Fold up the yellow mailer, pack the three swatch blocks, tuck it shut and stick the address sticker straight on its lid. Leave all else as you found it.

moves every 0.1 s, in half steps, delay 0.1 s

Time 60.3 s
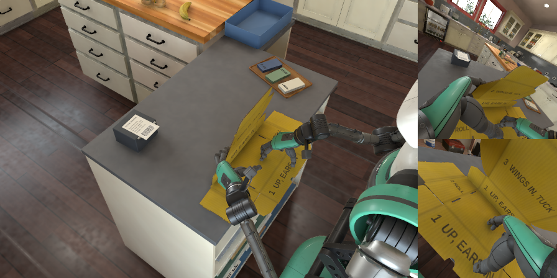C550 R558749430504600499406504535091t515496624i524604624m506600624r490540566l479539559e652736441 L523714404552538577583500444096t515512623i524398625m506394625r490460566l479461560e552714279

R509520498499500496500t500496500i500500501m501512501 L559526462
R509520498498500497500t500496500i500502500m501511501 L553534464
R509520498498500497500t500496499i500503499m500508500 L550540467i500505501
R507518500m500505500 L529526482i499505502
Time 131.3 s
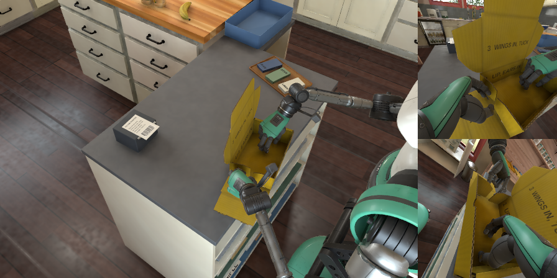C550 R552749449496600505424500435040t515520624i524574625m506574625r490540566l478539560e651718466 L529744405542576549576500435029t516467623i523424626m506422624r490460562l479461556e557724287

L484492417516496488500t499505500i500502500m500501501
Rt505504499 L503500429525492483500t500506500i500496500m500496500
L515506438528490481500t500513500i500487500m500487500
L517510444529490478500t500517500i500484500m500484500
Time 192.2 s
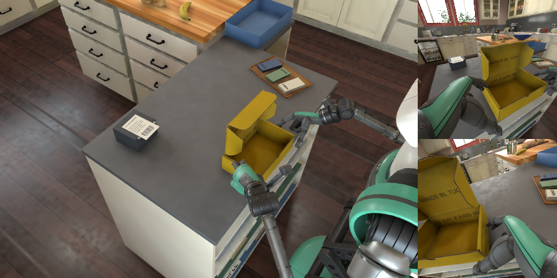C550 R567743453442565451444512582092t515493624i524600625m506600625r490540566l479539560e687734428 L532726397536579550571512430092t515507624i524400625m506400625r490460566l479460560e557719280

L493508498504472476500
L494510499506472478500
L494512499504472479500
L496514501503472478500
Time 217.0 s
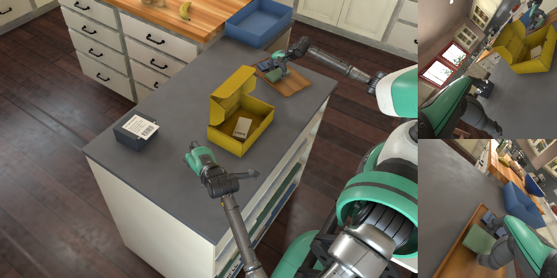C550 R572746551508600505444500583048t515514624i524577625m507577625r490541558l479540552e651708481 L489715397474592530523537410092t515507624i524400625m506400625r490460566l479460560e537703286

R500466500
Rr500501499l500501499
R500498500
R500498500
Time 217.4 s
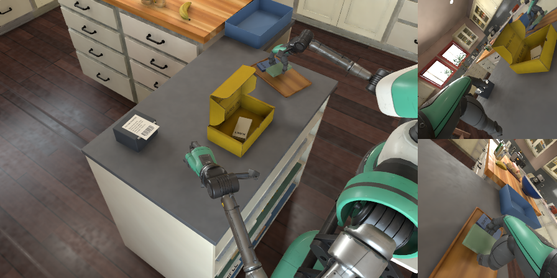C550 R572739551508600505444500583048t515514624i524577625m507577625r490542556l478542551e651706482 L489715397474592531523537410092t515507624i524400625m506400625r490460566l479460560e537703286

R502496496500498500500
R499488480500486500500
R498482462500472500500
R499478454500466500500
R499476454500466500500
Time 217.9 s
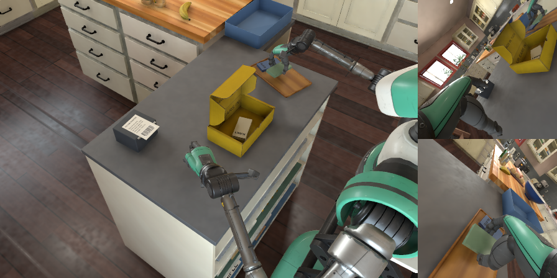C550 R571737547507600506436500576048t515514624i524577625m507577625r490542556l478542551e654706482 L489715397474592530523537410092t515507624i524400625m506400625r490460566l479460560e537703287

R497476455500464500500
R497478455500464500500
R499478454500466500500e524486503
R499478454498466499500
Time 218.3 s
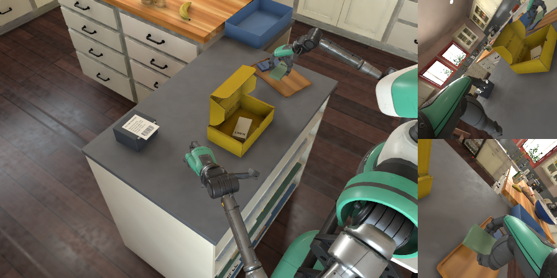C550 R570732537505599509418500557048t515514624i524577625m507577625r490542556l478542551e661705482 L489715397474592531523537410092t515507624i524400625m506400625r490460566l479460560e537703287

R498476456498464499500
R497478454498464499500
R496478451499466502500
R494478446499466502500
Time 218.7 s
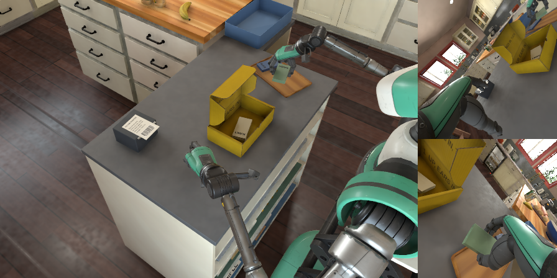C550 R570728527504599509405500533048t515514624i524577625m507577625r490542556l478542551e665703482 L489715397474592531523537410092t515507624i524400625m506400625r490460566l479460560e537703286

R489478437498466499500
R484480427498468499500
R478484416500474500500
R471488406500482500500
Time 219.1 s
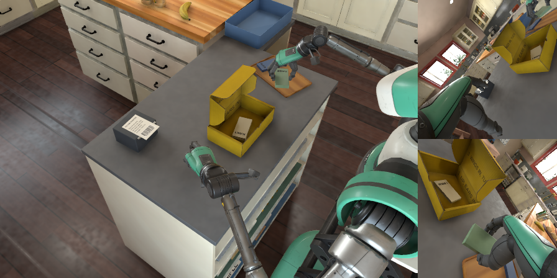C550 R567723513501600510400500508048t515514624i524577625m507577625r490542556l478542551e666702482 L489715397474592530523537410092t515507624i524400625m506400625r490460566l479460560e537703286

R466494404
R460498406
R454502410498506499500
R446504415497512501500
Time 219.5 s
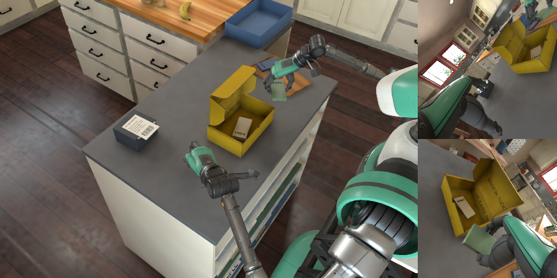C550 R560722493500599510400500500048t515514624i524577625m506577625r490542556l478542551e661705482 L489715397474592530523537410092t515507624i524400625m506400625r490460566l479460560e537703286

R435504426499520502500
R425506439500528500500
R417510449500534500500
R418518458500534500500
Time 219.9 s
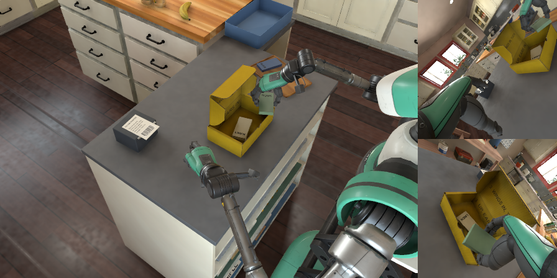C550 R546724477502600509401500515048t515514624i524577625m506577625r490542556l478542551e645711479 L489715397474592530523537410092t515507624i524400625m506400625r490460566l479460560e537703286

R429542473500528500500
R442566489499520502500
R461578499501512503500
R481576503502506501500
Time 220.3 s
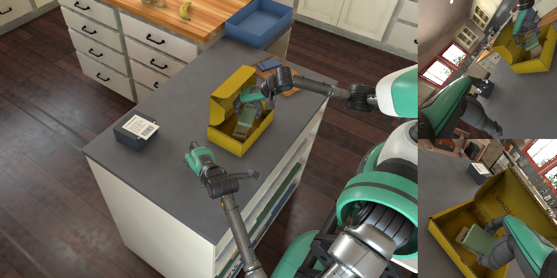C550 R530732470504600508406500535048t515514624i524577625m506577625r490542556l478542551e630714472 L489715397474592530523537410092t515507624i524400625m506400625r490460566l479460560e537703286

R494556504
R501532503
hold
R502502501t500511499i500494500m500494499r500501500
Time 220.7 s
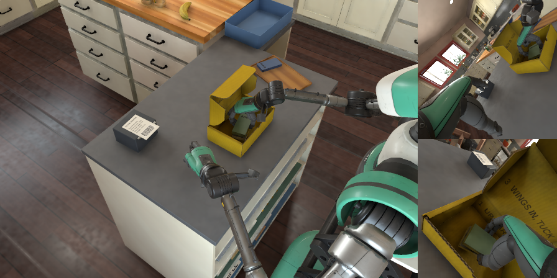C550 R527744471504600509407500538048t515514624i524577625m507577625r490542556l478542551e630718469 L489715397474592530523537410092t515507624i524400625m506400625r490460566l479460560e537703286

Rt500504500i500498500m500498500
Rt500499500i500501500m500501500r500499500
Rt500499500m500501500r500499500
Rt500499500i500502500m500502500
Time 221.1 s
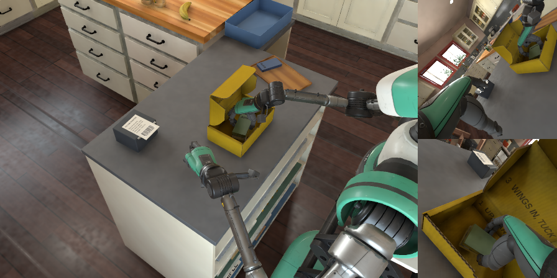C550 R527745471504600509407500538050t515513624i524578625m507578625r490542556l478542551e630718469 L489715397474592531523537410092t515507624i524400625m506400625r490460566l479460560e537703286

Rt500498500i500503500m500502500
Rt500495500i500506500m500506500r500500501l500499501
Rt500494500i500507500m500507500r500498503l501497503
Rt500496500r500499506l500499504
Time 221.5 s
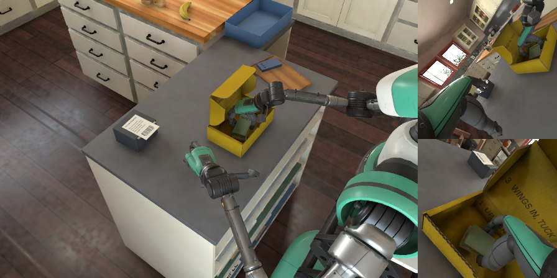C550 R527745471503600509407500538057t515510624i524582625m507582625r490542556l478542551e630718469 L489715397474592531523537410092t515507624i524400625m506400625r490460566l479460560e537703286

Rr500499504l500499503
Rl501499505
R500500500r500500502l501499504
Rr500500502l501500504
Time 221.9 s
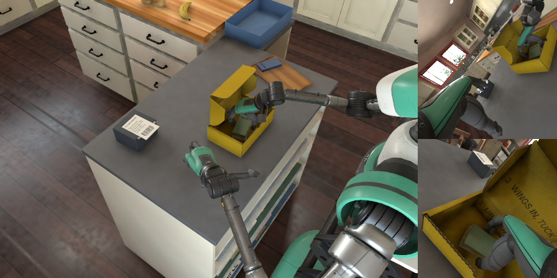C550 R527745471504600509407500538065t515506624i524587625m507587625r490540561l478539556e630718469 L489715397474592531523537410092t515507624i524400625m506400625r490460566l479460560e537703286

Rr500500502l500500502
Rr500500502
Rr500500502
Rr500500502
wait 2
R507456499t500498500i499502500m500503500
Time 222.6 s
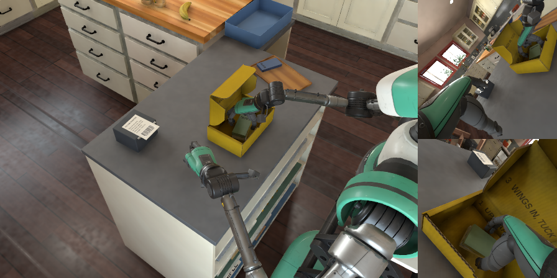C550 R527745471504600509407500538066t515506624i524587625m507587625r490540566l479539559e630718469 L489715397474592531523537410092t515507624i524400625m506400625r490460566l479460560e537703286

R516414498500496500500
R536406502500488500500i500502500
R555420507500482500500
R573448523500474500500
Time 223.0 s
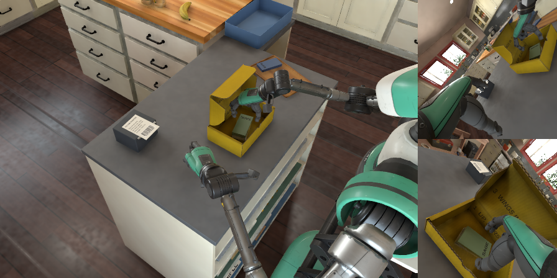C550 R531731471503600509406499534069t515505624i524589625m507589625r490540566l479539559e631715472 L489715397474592531523537410092t515507624i524400625m506400625r490460566l479460560e537703286

R581474539498468499500
R585488552499466497500
R582492559501468498500
R570496572500476500500e584466521
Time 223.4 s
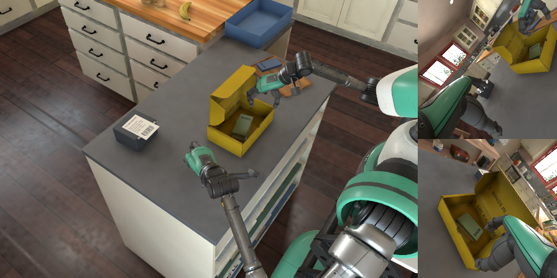C550 R548723478501600510401500512070t515504624i524589625m507590625r490540566l479539559e647711479 L489715397474592531523537410092t515507624i524400625m506400625r490460566l479460560e537703286

R557496583498484499500
R547496592
R541498596
R534502598500506500500
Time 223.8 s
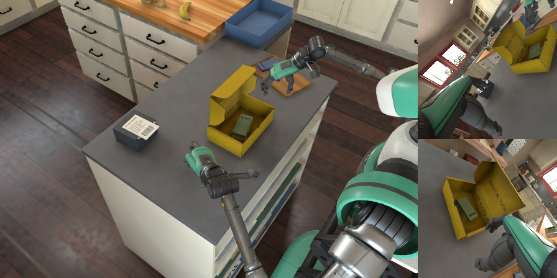C550 R561722496500600509400500499070t515504624i524589625m507590625r490540566l479539559e662704482 L489715397474592531523537410092t515507624i524400625m506400625r490460566l479460560e537703286

R529506598500514500500
R520512594501524498500
R511514589503532499500
R503518577502536501500
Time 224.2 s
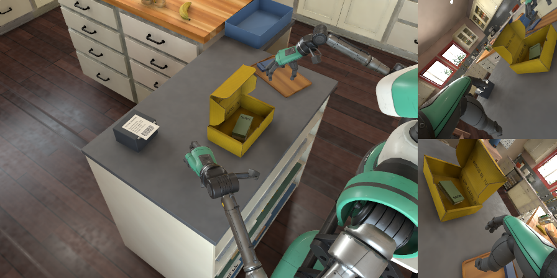C550 R568723517501600509400500509070t515504624i524589625m507590625r490540566l479539559e665701483 L489714397474592531523537410092t515507624i524400625m506400625r490460566l479460560e537703286

R499518566500536500500
R496518559501536498500
R494516558503536499500
R494516558502536501500
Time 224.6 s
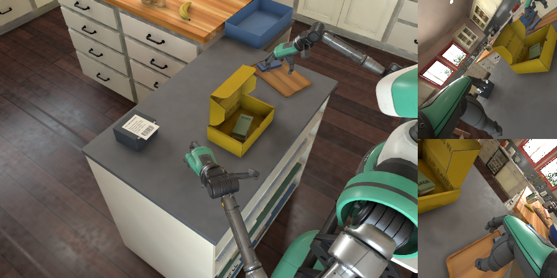C550 R568727532504600508406501535070t515504624i524589625m507590625r490540566l479539559e661702484 L489715397474592530523537410092t515507624i524400625m506400625r490460566l479460560e537703286

R495518556502536501500
R495518556502536501500
R494516558502536501500
R494516558503536499500
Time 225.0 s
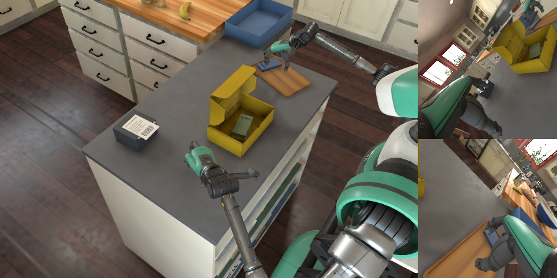C550 R567731545505600507419500559070t515504624i524589625m507590625r490540566l479539559e654703484 L489715397474592530523537410092t515507624i524400625m506400625r490460566l479460560e537703286

R495516556503536499500
R495518556502536501500
R494518558502536501500
R494516558502536501500
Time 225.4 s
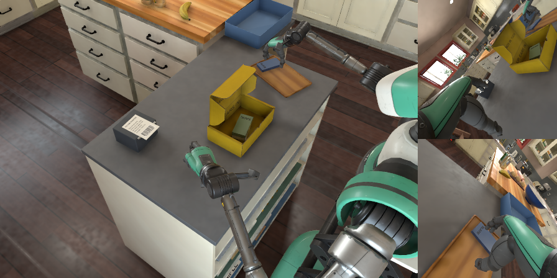C550 R567735558507600505438500578070t515504624i524589625m507590625r490540566l479539559e643701484 L489715397474592530523537410092t515507624i524400625m506400625r490460566l479460560e537703286

R495514554503534499500
R495508533503522499500
hold
hold
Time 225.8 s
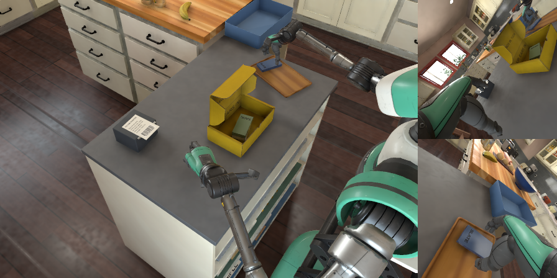C550 R566738569509600504457500590070t515504624i524589625m507590625r490540566l479539559e631696483 L489715397474592530523537410092t515507624i524400625m506400625r490460566l479460560e537703286

R500498500
hold
R498504499t500501500
R497524503m500499500
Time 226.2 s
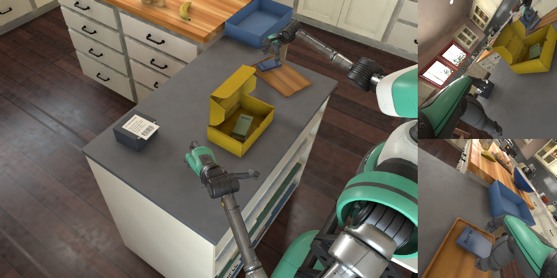C550 R566738569509600504458500591070t515504624i524589625m507590625r490540566l479539559e631696483 L489715397474592531523537410092t515507624i524400625m506400625r490460566l479460560e537703286

R497546507t500503500i500498500m500497500
R498546506t500503500i500499500m500498500
R499534502t500508500i499496500m500496500r500500498l500500499
R500518500t500501500i499500500m500499500r499500500l501500500
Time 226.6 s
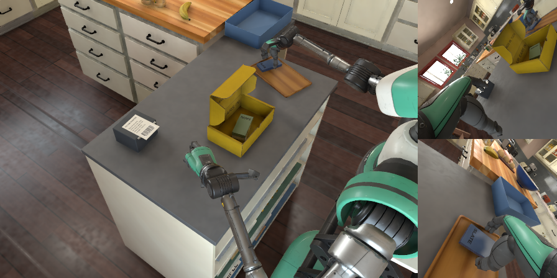C550 R566746570509600504458500591066t515507624i524588625m507588625r490540566l479539559e629697482 L489715397474592530523537410092t515507624i524400625m506400625r490460566l479460560e537703286

Rt500506500i500497500m500496500r500500499
Rt500497500i501499500m499500500r500500501l500500501
Rt500501500i501497500m500498500
Rt500506500i500492500m500493500
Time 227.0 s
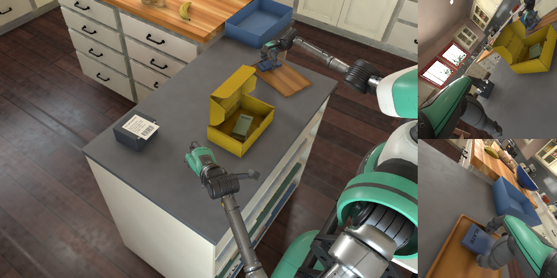C550 R565747570508600505457499590059t515511625i523587625m506584625r490540565l479539559e628697482 L489714397474591531523537410092t515507624i524400625m506400625r490460566l479460560e537703286

Rt500511500i500488500m500488500
Rt500501500i500487500m500489500
Rt500496500i500489500m500500499
Rt500505499i500502500m500498499l500500499
